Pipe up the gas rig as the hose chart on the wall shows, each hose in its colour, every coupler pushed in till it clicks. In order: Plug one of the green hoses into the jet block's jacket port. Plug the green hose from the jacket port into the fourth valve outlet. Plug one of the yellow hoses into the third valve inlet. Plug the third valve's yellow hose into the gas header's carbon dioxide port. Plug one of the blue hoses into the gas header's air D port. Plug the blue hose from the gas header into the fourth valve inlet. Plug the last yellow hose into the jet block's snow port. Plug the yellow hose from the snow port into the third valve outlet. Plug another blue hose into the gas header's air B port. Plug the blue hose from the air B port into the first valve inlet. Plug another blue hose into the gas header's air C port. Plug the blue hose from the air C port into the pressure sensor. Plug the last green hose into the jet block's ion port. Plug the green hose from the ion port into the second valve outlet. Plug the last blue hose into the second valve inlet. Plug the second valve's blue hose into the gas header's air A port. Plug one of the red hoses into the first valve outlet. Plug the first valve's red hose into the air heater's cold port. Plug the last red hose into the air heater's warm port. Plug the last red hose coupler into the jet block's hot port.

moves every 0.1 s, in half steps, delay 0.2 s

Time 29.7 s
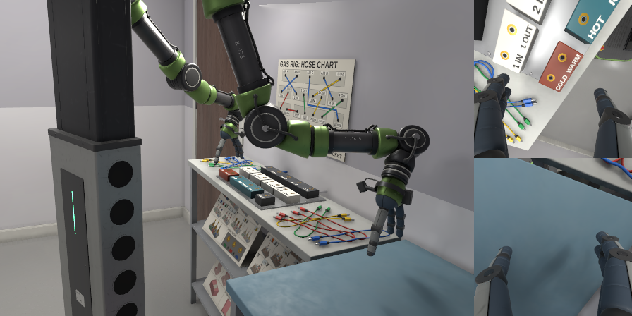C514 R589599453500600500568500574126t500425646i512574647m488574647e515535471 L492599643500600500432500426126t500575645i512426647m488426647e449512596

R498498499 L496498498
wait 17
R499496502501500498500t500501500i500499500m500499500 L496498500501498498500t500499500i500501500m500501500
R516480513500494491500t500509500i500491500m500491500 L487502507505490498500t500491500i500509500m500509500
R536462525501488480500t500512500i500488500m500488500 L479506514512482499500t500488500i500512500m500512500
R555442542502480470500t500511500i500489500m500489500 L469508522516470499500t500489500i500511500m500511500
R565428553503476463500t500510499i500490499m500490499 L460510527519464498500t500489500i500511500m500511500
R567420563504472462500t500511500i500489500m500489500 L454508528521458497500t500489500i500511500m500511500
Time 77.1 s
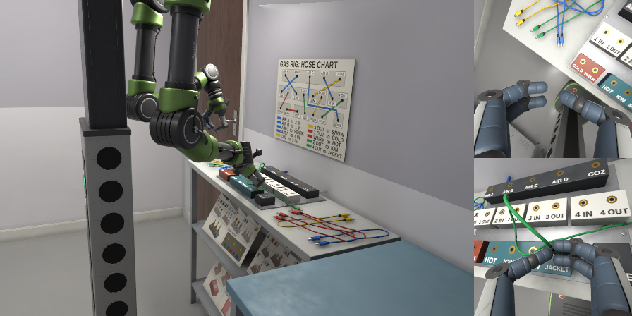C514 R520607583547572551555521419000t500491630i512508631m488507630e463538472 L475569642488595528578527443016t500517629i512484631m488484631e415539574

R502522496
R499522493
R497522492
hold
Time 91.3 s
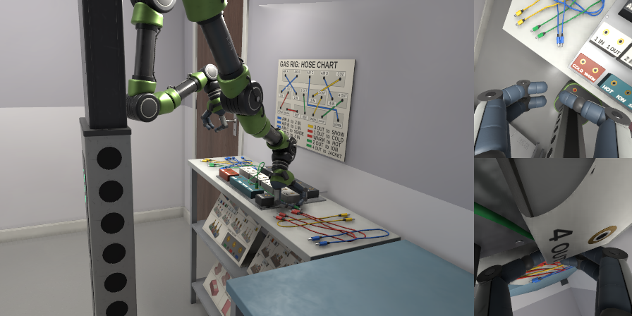C514 R554621554546578457586473542009t500487629i512513631m488513631e502524528 L475569642488595528578527443016t500517629i512484631m488484631e414539574

Rt500499500i500495500m500500499
Rt500501500i500499500m500499500
Rt500502498i500498499m500498499
Rt500505497i500497498m500497498
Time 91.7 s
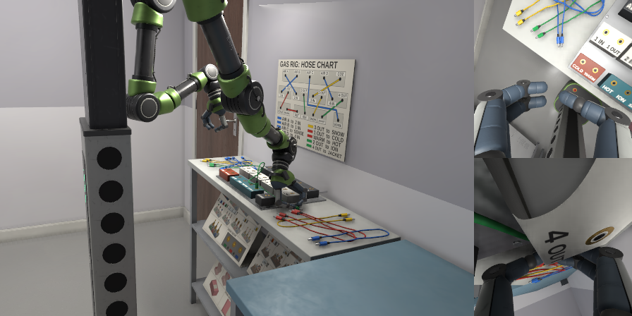C514 R555621555546578457586472542007t500488630i512512631m488512631e502523529 L475569642488595528578527443016t500517629i512484631m488484631e414539574

hold
Rm500497499
Ri500496499
Rt500503499
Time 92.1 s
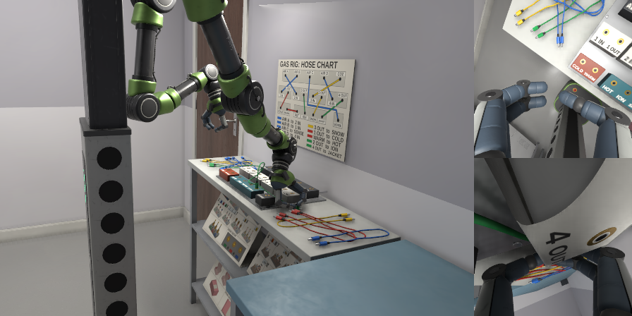C514 R555621554546578457586472542004t500490628i512513630m488509629e502523529 L475569642488595528578527443016t500517629i512484631m488484631e414539574

R496500498
R496492498
R496482498
R499470497i500494498
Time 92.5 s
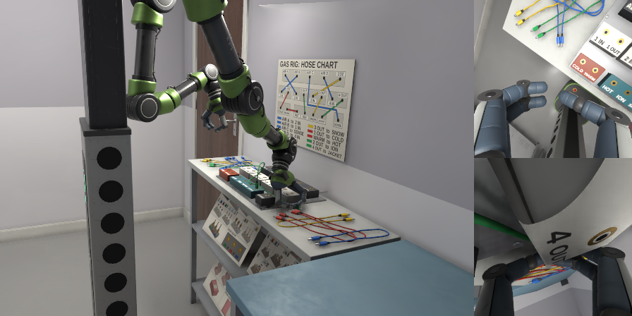C514 R555621554546578457586472542003t500490628i512513630m488508629e502524528 L475569642488595528578527443016t500517629i512484631m488484631e414539574

R499468497t500501500i500495498
R497478496t500500501i500496498m500501501
R497488496
hold
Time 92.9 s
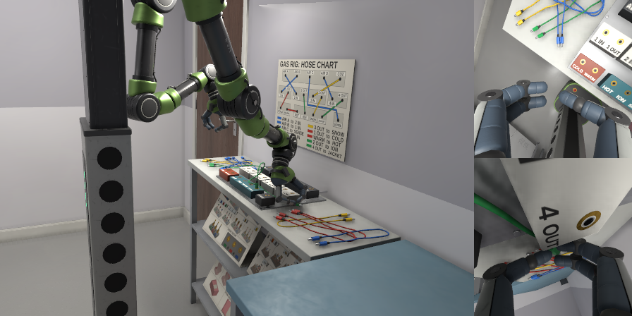C514 R555617554546578457586472542003t500490629i512512631m488508629e499527525 L475569642488595528578527443016t500517629i512484631m488484631e414539574

Rt500501499i500497498
hold
hold
hold
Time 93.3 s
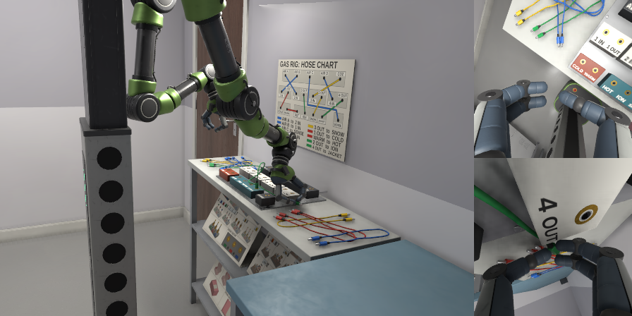C514 R554616554546578457586473542004t500489630i512512631m488509630e499527524 L475569642488595528578527443016t500517629i512484631m488484631e414539574

R504476493505502494500
R508452488513502488500t500503498i500495497m500499499
R515428479525502481500t500507496i500493496m500497498
R520414470536500478500t500509494i500491495m500494497
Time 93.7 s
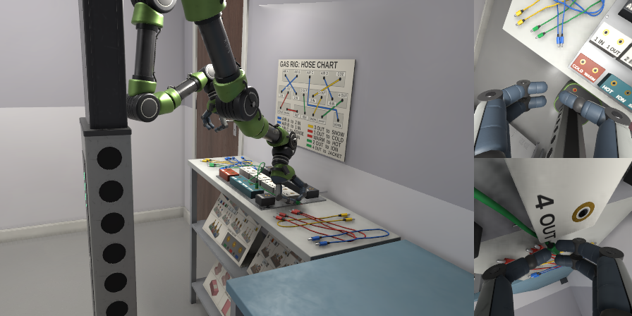C514 R555615554547578458586471542004t500489629i512512631m488509630e499527524 L475569642488595528578527443016t500517629i512484631m488484631e414539574

R530406455545502478500t500511493i500489493m500493496
R539402441549504483500t500510494i500487492m500494497
R551410427550512490500t500510493i500485491m500495497
R559422415551518497500t500511493i500483490m500495498
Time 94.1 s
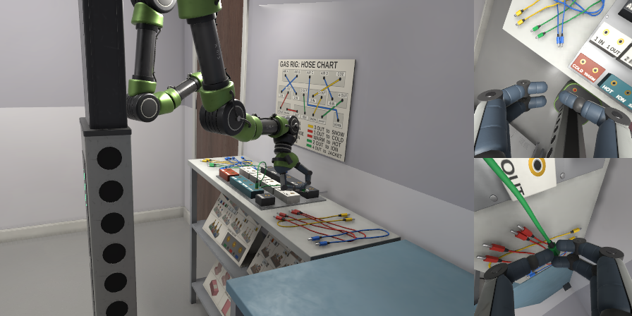C514 R559601550555579473582454533000t500493627i512513631m488503627e489536508 L475569642488595528578527443016t500517629i512484631m488484631e414539574

R568438407550524503500t500512493
R570452403551526506500i500482489m500496498
R568462402552530508500t500510495i500484490m500498499
R562470406553532511500t500506498i500486492m500501500
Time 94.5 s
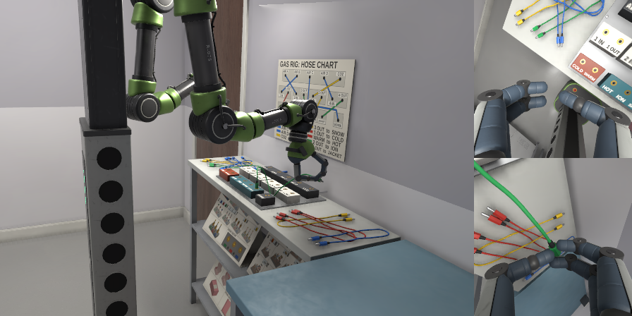C514 R569589537554584491584447510000t500493627i512513631m488501626e483539495 L475569642488595528578527443016t500517629i512484631m488484631e414539574

R549480417552534513500t500503499i500488493m500502501
R536488433551534515500
R510496463549534518500t500504498i500488492
R487500491549530523500t500506496i500486491m500499499
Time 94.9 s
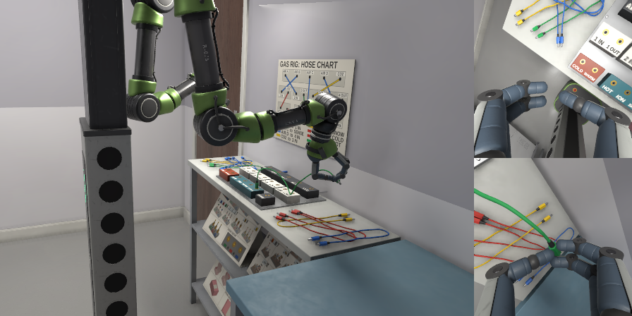C514 R578585523548587508587455479000t500493628i512513632m488503627e484539490 L475569642488595528578527443016t500517629i512484631m488484631e414539574

R460506522549528527500t500508495i500485490m500497498
R442508544549526527500t500509495i500484490
R425510563548528525500t500506497i500486491m500499500
R416510572545528516500t500504499i500487492m500501501
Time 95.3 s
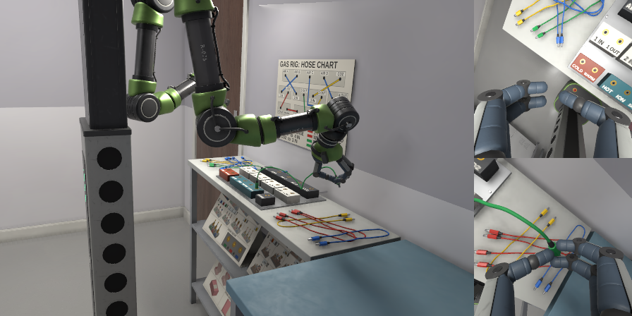C514 R575586523538588527585479452000t500493628i512513632m488502627e483539488 L475569642488595528578527443016t500517629i512484631m488484631e414539574

R416506576536524509500t500505498i500486491m500499500
R422502579523518503500t500508496i500485490m500498499
R426496588523518498500t500510493i500483488m500496497
R428492602529524497500t500511492i500482487m500495496
